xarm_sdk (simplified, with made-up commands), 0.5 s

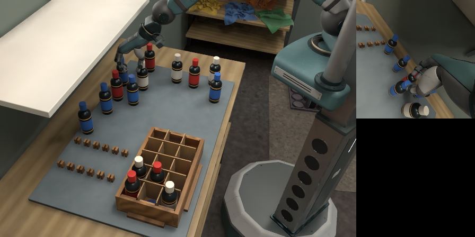R 462 540 974, 0 0 -100, 62 79 0, 31, tips 16 24 124, 22 70 126, 4 70 125. Base. Camera -409 1058 1690, 55 -47 -69, -62 -78 4
arm.set_servo_cartesian([461.5, 539.7, 973.9, -179.9, -0.3, 141.7])
arm.set_gripper_position(276)
arm.move_thumb(15.5, 23.8, 124.1)
arm.move_index(21.6, 70.2, 125.7)
arm.move_middle(3.7, 69.8, 125.5)
base.move(0.0, 0.0, 0.0)

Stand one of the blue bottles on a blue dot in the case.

arm.set_servo_cartesian([463.9, 538.3, 969.5, -180.0, 0.0, 141.7])
arm.set_gripper_position(275)
arm.move_thumb(15.6, 23.9, 124.1)
arm.move_index(21.6, 70.8, 125.3)
arm.move_middle(3.8, 69.8, 125.5)
